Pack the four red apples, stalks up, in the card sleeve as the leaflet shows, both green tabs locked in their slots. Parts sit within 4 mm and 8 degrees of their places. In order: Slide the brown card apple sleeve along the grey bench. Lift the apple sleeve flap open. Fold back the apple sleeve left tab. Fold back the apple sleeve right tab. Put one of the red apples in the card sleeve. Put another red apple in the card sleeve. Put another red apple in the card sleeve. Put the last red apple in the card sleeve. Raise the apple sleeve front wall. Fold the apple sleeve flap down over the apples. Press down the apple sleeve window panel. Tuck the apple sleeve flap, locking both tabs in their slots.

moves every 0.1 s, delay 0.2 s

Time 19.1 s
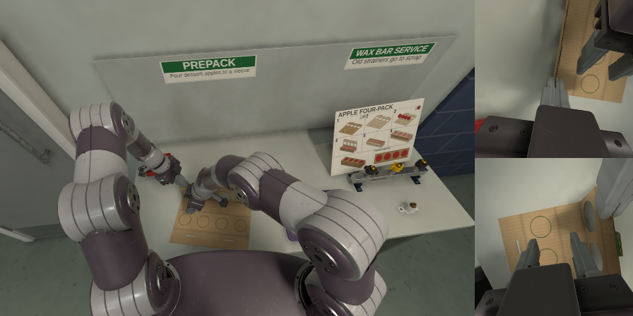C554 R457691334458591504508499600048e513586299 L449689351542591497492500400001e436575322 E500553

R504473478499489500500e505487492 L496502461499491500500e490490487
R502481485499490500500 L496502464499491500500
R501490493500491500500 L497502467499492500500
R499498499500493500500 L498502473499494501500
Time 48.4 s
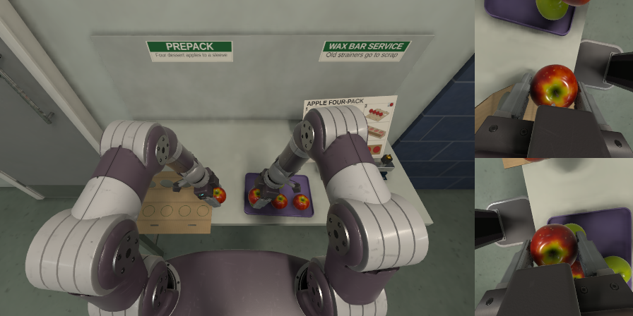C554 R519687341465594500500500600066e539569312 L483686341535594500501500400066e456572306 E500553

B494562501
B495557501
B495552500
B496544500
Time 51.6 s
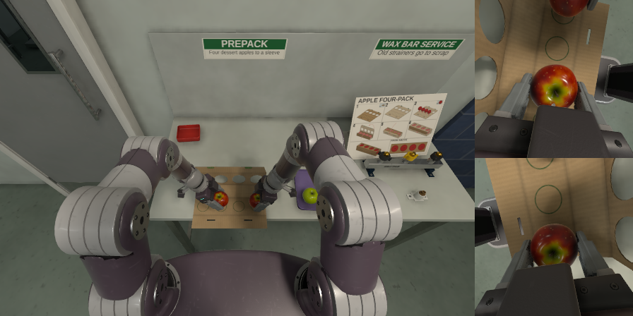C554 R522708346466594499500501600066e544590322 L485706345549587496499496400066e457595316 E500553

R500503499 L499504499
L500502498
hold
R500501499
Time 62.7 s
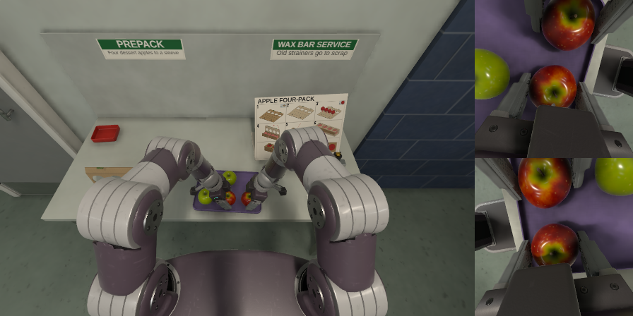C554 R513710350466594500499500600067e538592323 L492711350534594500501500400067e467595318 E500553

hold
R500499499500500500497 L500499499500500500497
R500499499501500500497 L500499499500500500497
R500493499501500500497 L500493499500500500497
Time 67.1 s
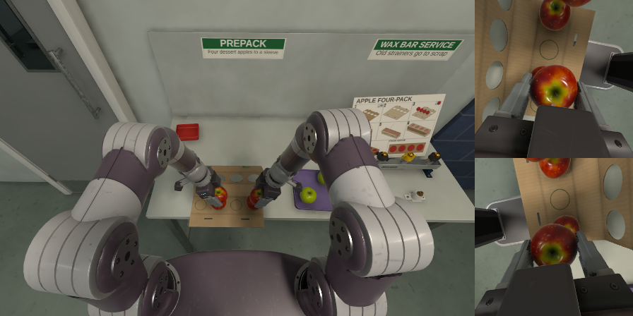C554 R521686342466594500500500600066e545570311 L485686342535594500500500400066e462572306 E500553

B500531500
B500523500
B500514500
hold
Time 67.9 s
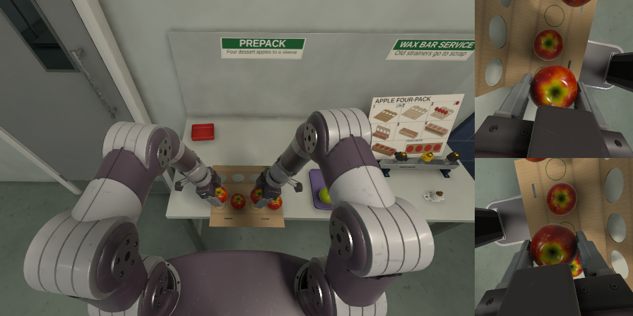C554 R521686342466594500500500600066e544570311 L484686342534594500500500400066e461572306 E500553

hold
hold
hold
hold
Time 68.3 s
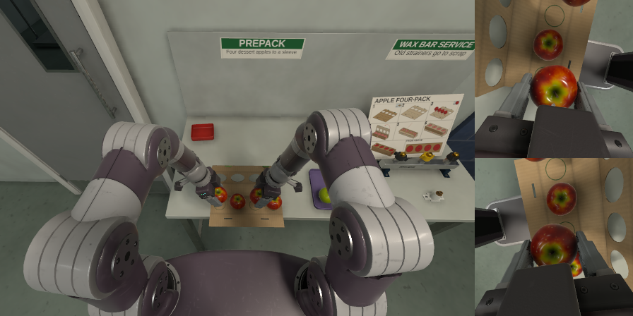C554 R521686342466594500500500600066e544570311 L485686342534594500500500400066e461572306 E500553

R499514509 L498515507500501500500
R498526518500501500500 L496528514
R498522515 L497523512500501500500
R499507506 L499507505
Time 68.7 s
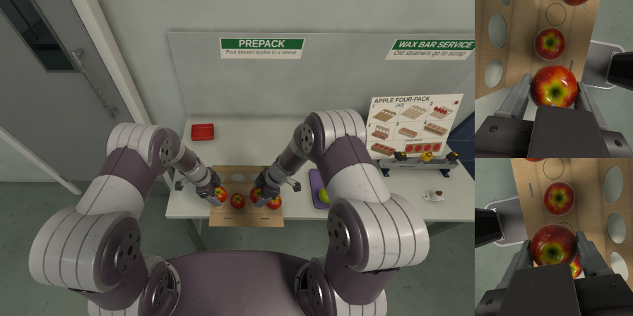C554 R520692346466594500500500600066e544575317 L484692345534594500499500400066e461578311 E500553

R500499499
R500497497501500500497
hold
hold
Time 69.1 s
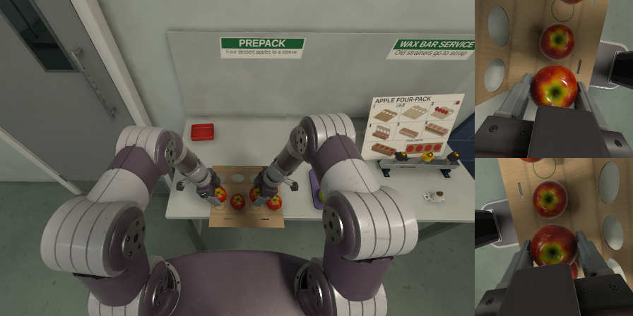C554 R520694347466594500501500600066e543577317 L484694346534594500499500400066e461580311 E500553

R500500501 L499500502
R500500502 L500500502
R500499501 L500500501
hold
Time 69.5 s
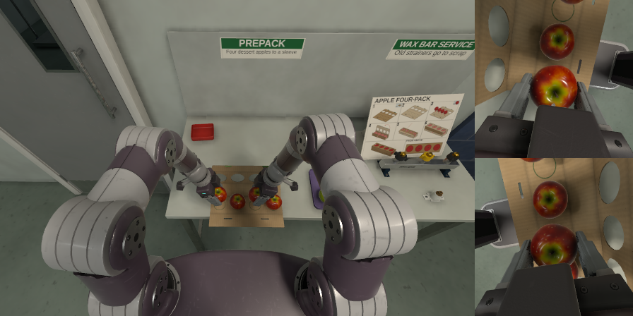C554 R520694347466594500501500600066e544578317 L483695346534594500499500400066e461580311 E500553

hold
hold
R501512500 L500512499
R501526500 L499525498
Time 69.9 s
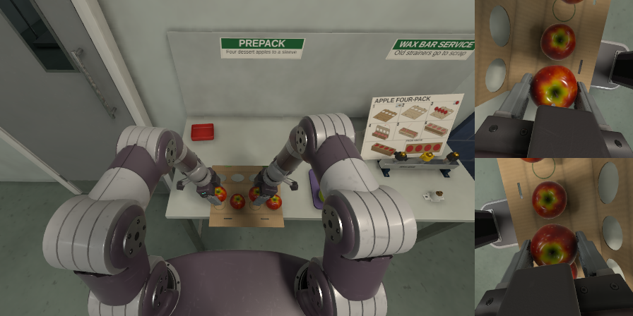C554 R520694348466594500501500600066e543578317 L483695347534594500499500400066e461580312 E500553

R500533499 L499533499
R500531499 L499532500500499500500
R501523499500500500500 L500523498
R501513498 L500513498
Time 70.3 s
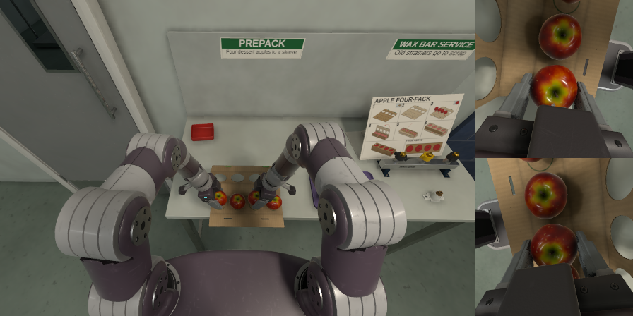C554 R520707348466594500500500600066e543589320 L483707346534594499499499400066e461591315 E500553

R500505498 L500506499
R500502498500500500497
L500501499
hold
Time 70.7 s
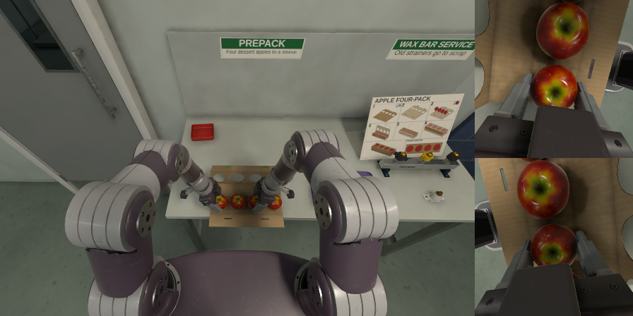C554 R520710348466594500500500600066e543592322 L483711347535594500499500400066e461595316 E500553

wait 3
R500499500 L500499499
R500497500 L500498500
R499497500 L499498500
hold
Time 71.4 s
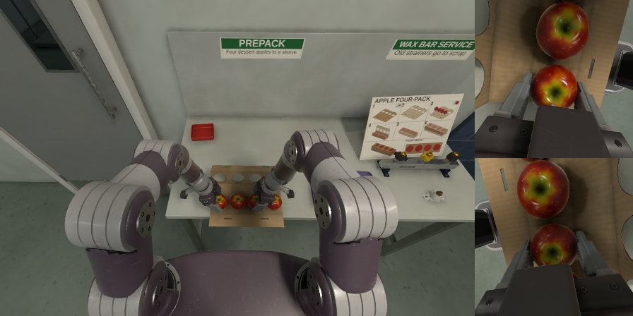C554 R520710348466594500500501600066e543592322 L483711346534594500499500400066e461594316 E500553

R499500499 L500500499
R500501499 L500501499
R500501499
hold
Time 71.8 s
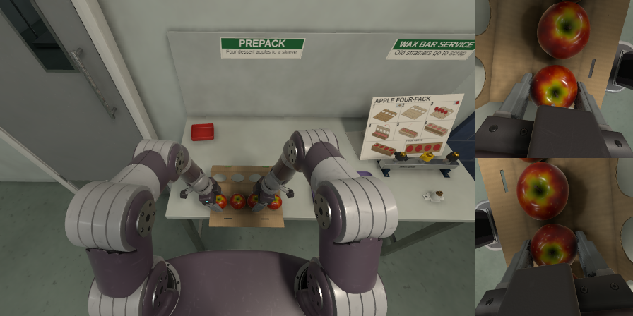C554 R520710348466594500500501600066e543592322 L483711347534594500499500400066e461595316 E500553

hold
R500501500500500500528 L500501499500500501516
hold
hold
hold
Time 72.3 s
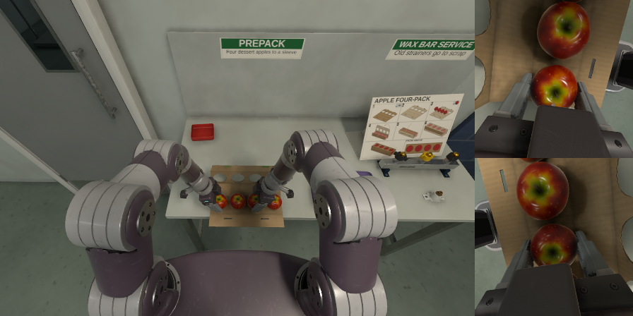C554 R520711348466594500500501600091e543593322 L483712347534594500499500400082e461595316 E500553

R504489498 L497490498
R510472498 L491475499
R507460500 L486464498
R495457503 L481462495
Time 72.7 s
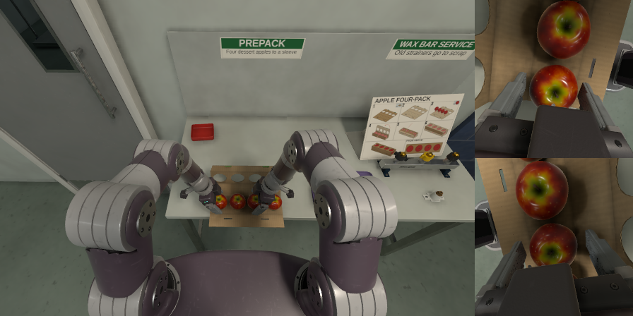C554 R521708348466594500500501600094e545588320 L482709346534594500499500400082e460591315 E500553

R478459508500500500500 L473464489
R461463512 L464466483
R451466514 L458468478
R448466514500500500500 L457469476
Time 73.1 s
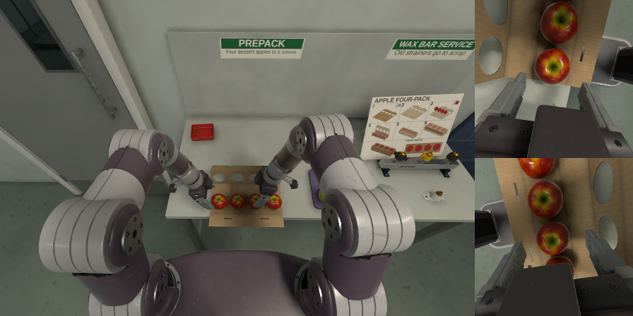C554 R516690351466594501501500600094e539575317 L472693344534594500500501400082e453577308 E500553

R452468521501500500500 L466476480
R461473533502500500500 L484488488499501500500
R475483546503500501500
R489493558504500501500 L501500500
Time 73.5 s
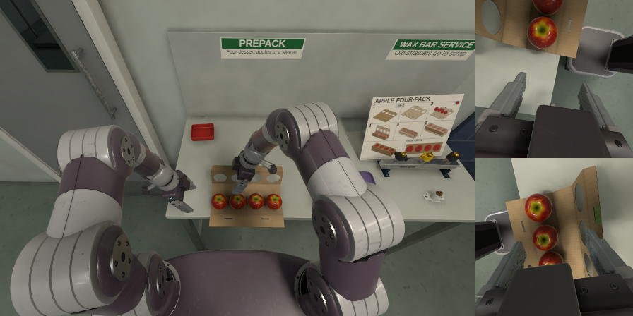C554 R496677359467594501501499600094e530571317 L458682336534594501500501400082e447569300 E500553

R499501560504500501500
R502507556505500501500
R502515541
R501525520
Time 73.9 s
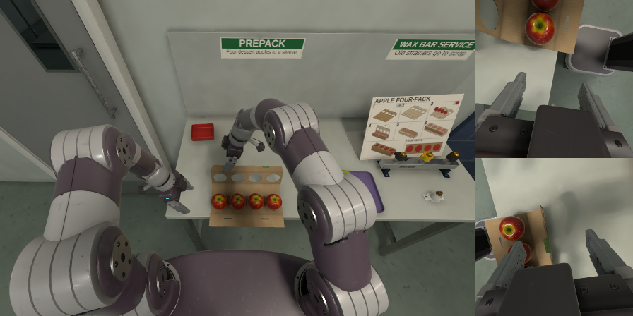C554 R491674382466594504500495600094e528583327 L457682335534594499499500400082e446569300 E500553

R501524504
R502513499
hold
L501499499
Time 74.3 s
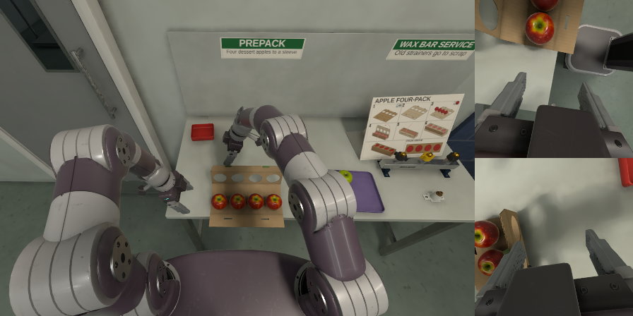C554 R491683390466594507500493600094e528592331 L457682335534594499499500400082e446569300 E500553

hold
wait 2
R501499498 L501499498
hold
hold
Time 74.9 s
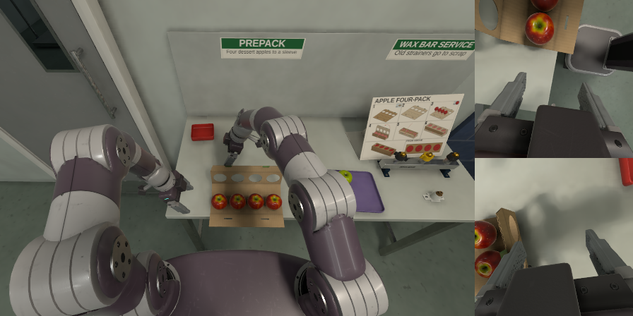C554 R491684390466594507501493600094e528592331 L457682335534594499499500400082e446569300 E500553

R501499499
hold
hold
L498500498500500501500
L490504497500500504500
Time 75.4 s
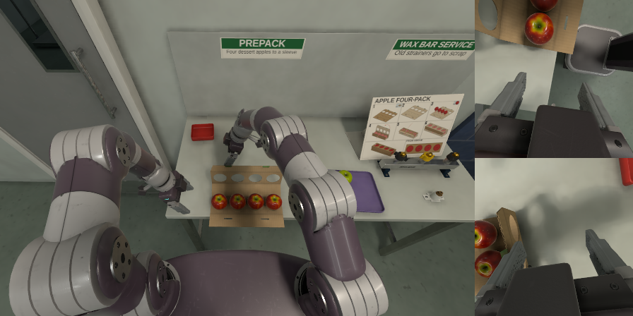C554 R492683390466594507501493600094e528592331 L457682335534594499499500400082e446569300 E500553

Re500502501 L478509495500501507500e494501507
Re500503500 L467514494500501511500e490502510
L457517493500502514500
L449519493501504516500
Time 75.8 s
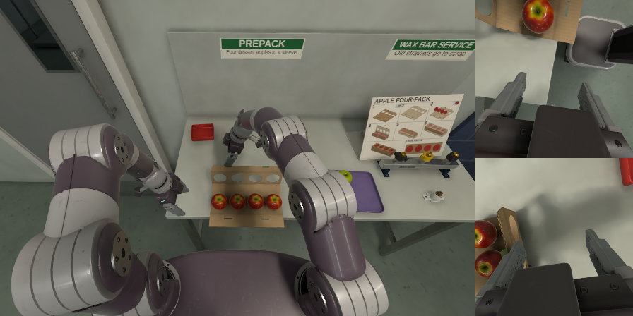C554 R491684390466594507501493600094e528593331 L449687333525597499498499400082e444570302 E500553

L443520493503505518500
L442520495506507517500
L445520497508509515500
L451520500510510513500
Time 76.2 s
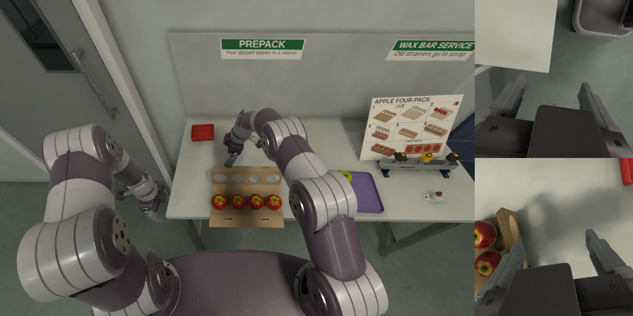C554 R492684390466594507501492600094e529593330 L426696330503600502491502400082e436574304 E500553

L461520503513512509500
L476519504515513502500
L490517504518514496500
Re499497502 L509514503521514489500e503526489
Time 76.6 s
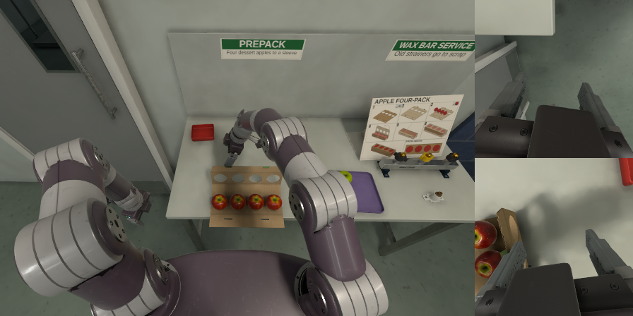C554 R492684390466594507501493600094e529593330 L410705331494598518474516405082e431585296 E500553

L523511500524514483500e500515504
L534504495531514476500
L543498487538515468500
Re499493504 L547491478545514463500e501500498
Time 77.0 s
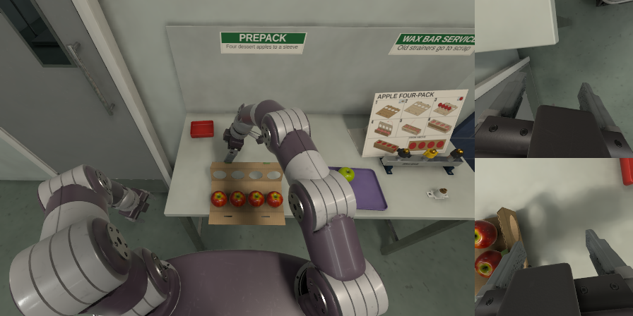C554 R492675390466594507501492600094e529585330 L418700334512597520468523408082e434586291 E500553

Re498489507 L547487472552513460500e499494500
Re498488508 L543485467558512459500e496492501
Re498489508 L538487464563510460500e494493500
Re498489507 L532489462568507461500e496491498
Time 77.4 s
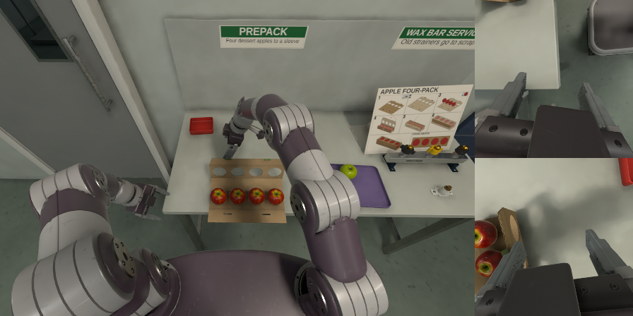C554 R492671390466594507501492600094e529582329 L436687331545588515478527406082e435582289 E500553

Re498488507 L526492462571505464500e502485495
Re498489507 L519498464574504468500e504483494
Re498490506 L512505468575505470500
Re498490506 L508509471
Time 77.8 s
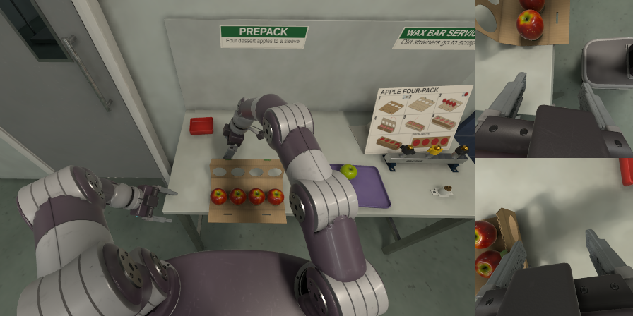C554 R492672390466594507501492600094e529582330 L446678326560578515488528405082e437577285 E500553

Re498490506 L508509471575505471500
Re498490506
Re498489506
Re498490506
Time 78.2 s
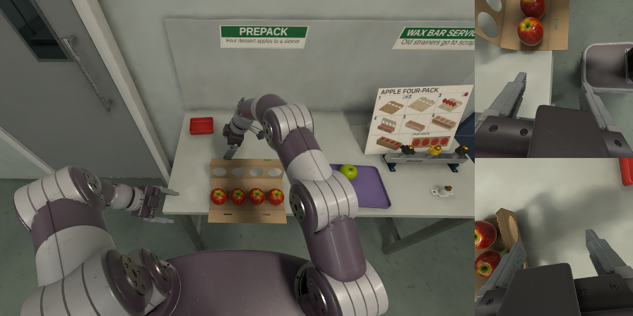C554 R492672390466594507501493600094e529582329 L448676325561577516490528405082e438576283 E500553

Re498490506
Re498490506
Re498489506
Re498489506
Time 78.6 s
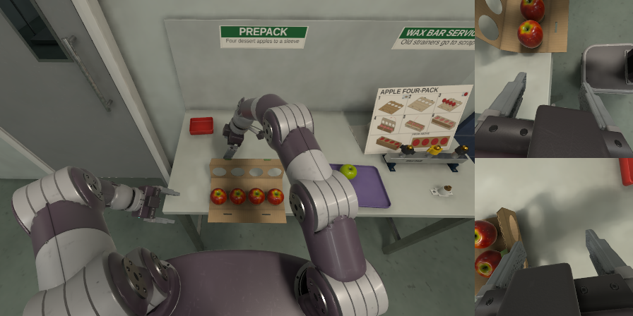C554 R492672390466594507501492600094e529582329 L448676325561577516490528404082e438576283 E500553

L501499499500500500500
L500500498499500501500
L496504495498501503500
L491509491496503507500
L485513486493504510500e496497507
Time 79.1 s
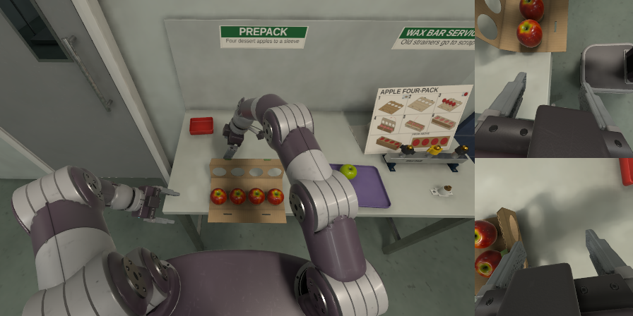C554 R492672390466594507501493600094e529582330 L448677324560579514489526404082e438576283 E500553

L478516483491506514500e494495511
Re500502500 L469519482490507518500e493495513
L462520484491509522500e494496515
L456518488493511525500e494496516
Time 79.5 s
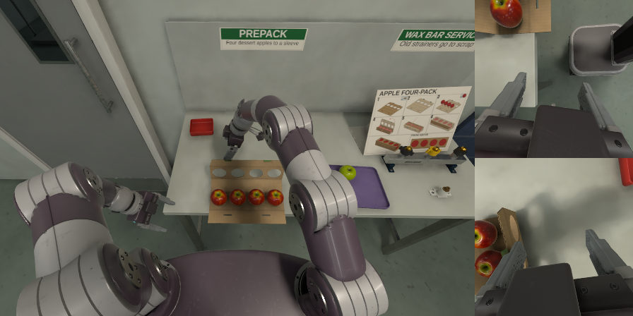C554 R492674390466594507501493600094e529584330 L438686318545589500477511403082e435576287 E500553

Re500501500 L451515496497513526500e493495519
L450514507501516526500e492497521
L452511520506518525500e493499522
Re500503499 L460507534511520522500e493500523
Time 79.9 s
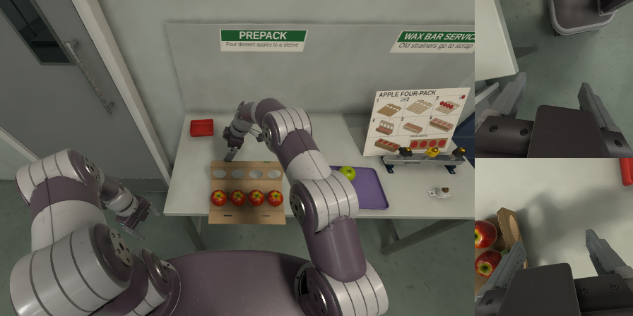C554 R492675390466594507501493600094e529585330 L418695316510599490459495409082e432577295 E500553

L473507544515522516500e492502525
L487506550518523510500
L500504549521521502500
L511506538522517493500e479507515
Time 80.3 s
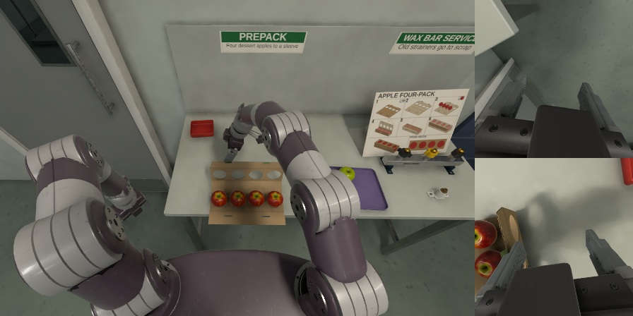C554 R492678390466594507501492600094e529588330 L405702333487599510434499425082e428580304 E500553

L518504524521511484500e475511503
L527500506520505473500
L527494485517496466500
L523492470513489462500
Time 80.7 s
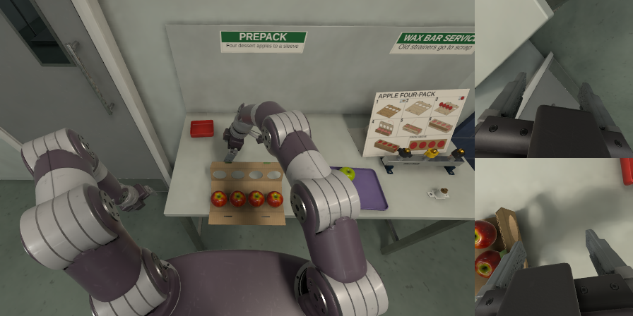C554 R491678390466594507501492600094e529588329 L412704344510592539426533441082e417583308 E500553

L528484464510487460500
L544479463507491459500
L558476466504498461500
L560475470502504466500
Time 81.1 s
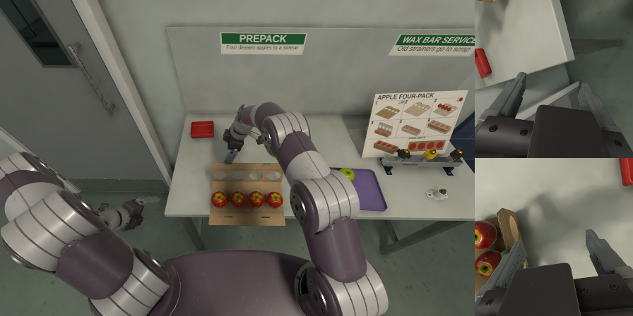C554 R492679390466594507501492600094e529588330 L426698331548567556467573440082e399590297 E500553

L552476475501506472500
L538480481500506479500
L522487487500504487500
L511493493500502493500
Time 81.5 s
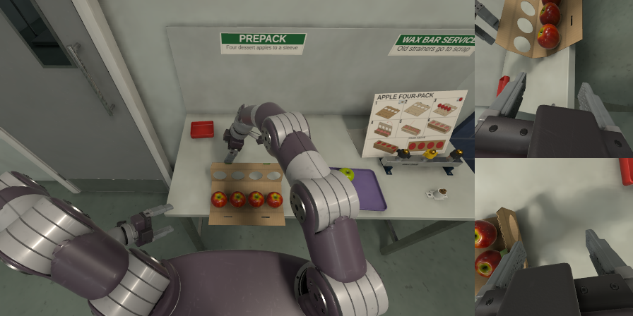C554 R492679390466594507501493600094e529588330 L446689321574541553496582442082e395597294 E500553

L504497497
hold
hold
L512514502510500500460
L524528505521500500460
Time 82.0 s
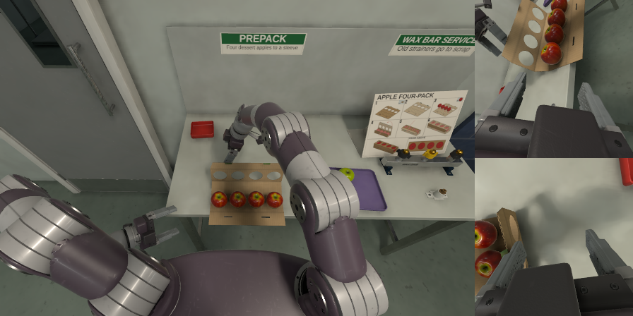C554 R492679390466594507501493600094e529588330 L449688319577537552500582442082e394598294 E500553

L529535505525500500460
L529534504525500501480
L529535504525500501500
L529533505524500501500
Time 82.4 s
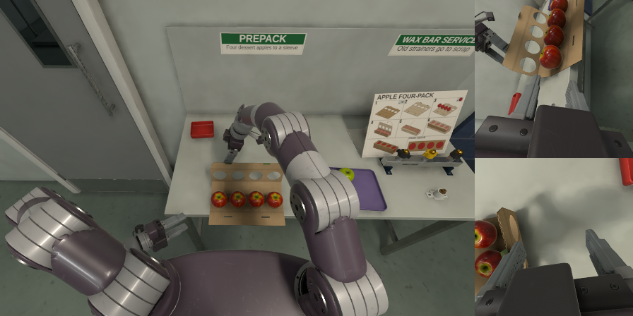C554 R492679390466594507501492600094e529588330 L458699321578520559500595468023e398625296 E500553

L529525508518499501500
L529516511511499501500
L524507512505499501500
L518502511
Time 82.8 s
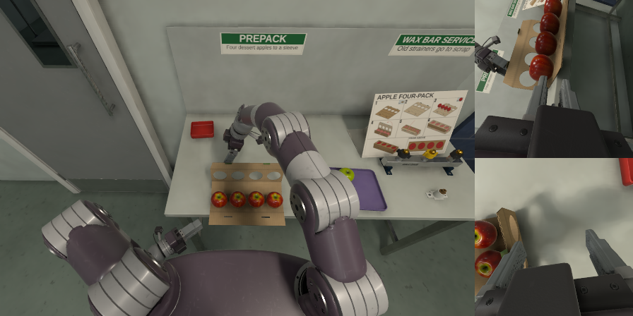C554 R492679390466594507501492600094e529588330 L470711325578502562500600497022e411646302 E500553

L510500506
hold
hold
R501499492499500500500 L500498501499500500486
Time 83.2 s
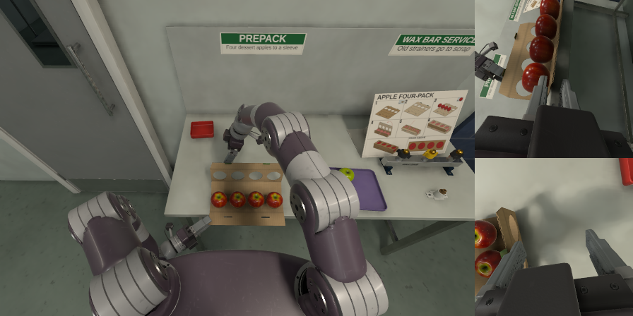C554 R491679390466594507501493600094e529588330 L475713328578501563499600500022e417647307 E500553

R501500485497500500500 L501496502496500500500
R501500482495500500500 L501496501491500500500
R501501481495500500500 L501497499488500500500
R501500482495500500500 L501498499485500500500
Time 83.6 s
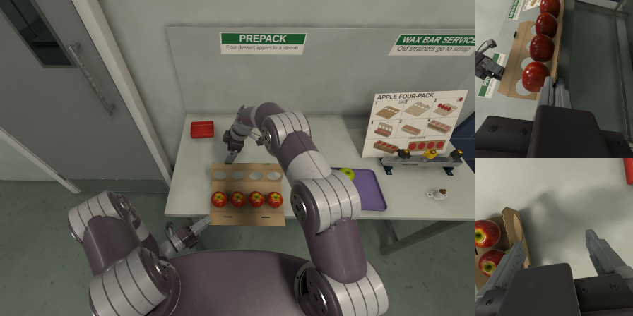C554 R492679386466594505501495600094e529586329 L476712329578503563500600496005e417644309 E500553

R501500482495500500500 L501497499484500500500
R501501482495500500500 L501496499483500501500
R501501482495499500500 L501495500482500501500
R501503482495499500500 L501494500481500500497
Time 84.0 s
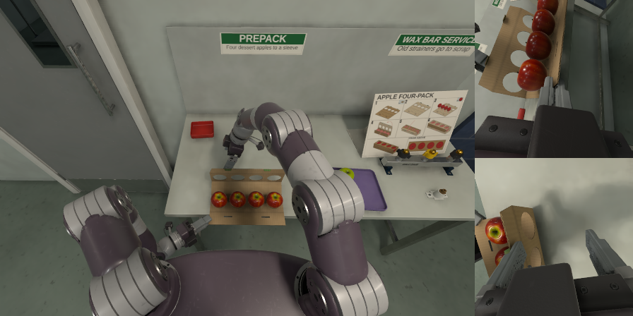C554 R492680379466594498501503600094e529584327 L475711329577517561500596474006e417635312 E500553

R501504483495500500500 L501494501482500500500
R501505484495500500500 L502497500481501501505
R500506484495500500500 L502498501480501501500
R500507484495500501500 L502497502480500500500
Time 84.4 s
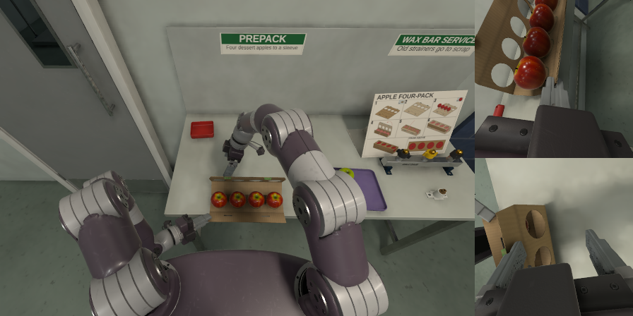C554 R492681372466594491500510600094e528584327 L475708330577533555499586450002e418623318 E500553

R501506485496500501500 L501495502481500500500
R502506486496500500500 L501495502481500500500
R501507486496500500500 L501496503481500500500
R501508486497500500500 L502496503481500500500
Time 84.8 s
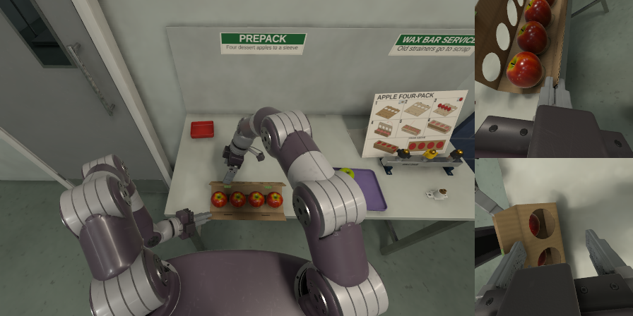C554 R491684366466593485500516599094e528585326 L475707331577547542499568427005e422612322 E500553

R501507486497500500500 L502496503481500500500
R501507487497500500500 L502497504481501500500
R501508487497500500500 L502498505482501500500
R501508487497500500500 L502499505481500500500
